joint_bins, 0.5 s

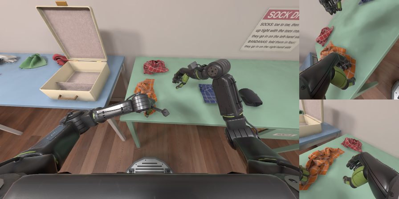R joints 37 29 -16 107 51 -86 27, 525 -155 319, -3 39 -92, 98 21 6, 30, tips 15 24 124, 21 69 125, 4 70 126, -13 70 122, -27 72 109. L joints 49 20 -70 116 26 -96 54, 405 4 200, -6 12 -99, -93 36 10, 35, tips 15 -21 124, 21 -71 126, 4 -72 125, -13 -72 122, -28 -74 109. Torso joints 396. Base. Head 0 52. Camera 98 -1 720, 61 0 -79, 0 -100 0

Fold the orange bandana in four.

128 128 128 128 128 128 128 79 128 128 128 128 128 128 128 128 128 128 128 128 128 128 128 129 128 129 129 129 127 128 95 128 128 128 128 128 127 128 128 128 128 128 128 128 128 128 128 128 128 128 128 128
